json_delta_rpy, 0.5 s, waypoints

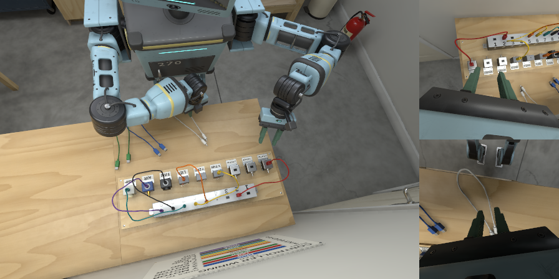R 267 20 937, 1 0 -100, -36 93 -1, 24. L 496 251 1093, 47 -17 -86, -33 -94 0, 39. Base. Camera 706 -73 1847, -31 14 -94, 19 98 9

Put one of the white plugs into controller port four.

{"right": {"position": {"x": -0.2, "y": -1.2, "z": -61.9}, "rotation": {"roll": -0.3, "pitch": 0.4, "yaw": 0.3}}, "left": {"position": {"x": 0.1, "y": -0.1, "z": -0.4}}}
